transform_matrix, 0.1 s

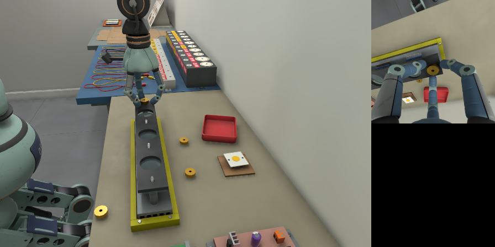R 344 -128 102, 1 0 -100, 90 44 1, 34, tips 0 -25 147, 22 12 147, -22 12 146. Base. Camera 142 -744 414, 41 75 -52, 88 -47 1
matrix: -0.440 0.898 0.010 0.344 0.898 0.440 -0.005 -0.128 -0.009 0.007 -1.000 0.102; gripper: 0.034; thumb: 0.000 -0.025 0.147; index: 0.022 0.012 0.147; middle: -0.022 0.012 0.146
base: 0.000 0.000 0.000

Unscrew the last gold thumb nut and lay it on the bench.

matrix: 0.062 0.998 0.013 0.344 0.998 -0.062 -0.003 -0.128 -0.002 0.013 -1.000 0.102
